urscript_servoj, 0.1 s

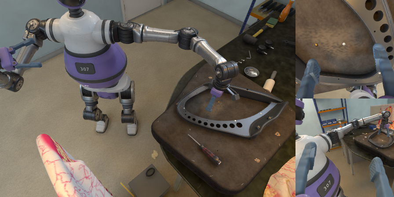R joints 62 18 -20 100 -49 87 -8, 374 -63 468, -51 86 -7, 80 45 -40, 100. L joints 93 87 -81 64 -95 101 37, 371 729 208, 0 0 -100, 86 -50 0, 100. Torso joints 265. Camera 941 490 983, -58 -9 -81, -11 99 -3
servoj([1.0770, 0.3100, -0.3415, 1.7377, -0.8495, 1.5172, -0.1401]) # right
rq_move(0) # right
servoj([1.6204, 1.5137, -1.4074, 1.1213, -1.6595, 1.7608, 0.6427]) # left
rq_move(0) # left
set_torso([0.265])

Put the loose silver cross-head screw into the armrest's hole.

servoj([1.5964, 1.5134, -1.4186, 1.1148, -1.6463, 1.7286, 0.6389]) # left
